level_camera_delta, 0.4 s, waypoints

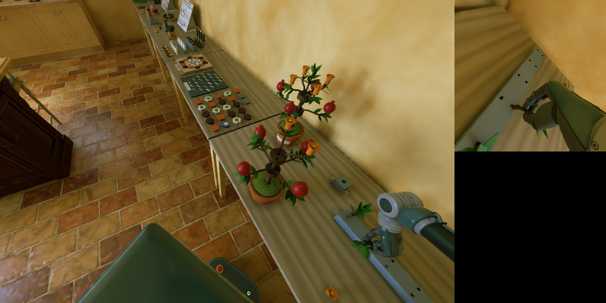R 518 681 105, -17 98 11, 45 18 -88, 3, tips 15 36 124, 24 54 126, 7 54 125, -10 42 56, -22 42 51. Base. Camera 1595, 0 79 61, 100 0 0

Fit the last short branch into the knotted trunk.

R412392535499483500497t501515495i498491496m499493496r500499501l500500500 B500500500
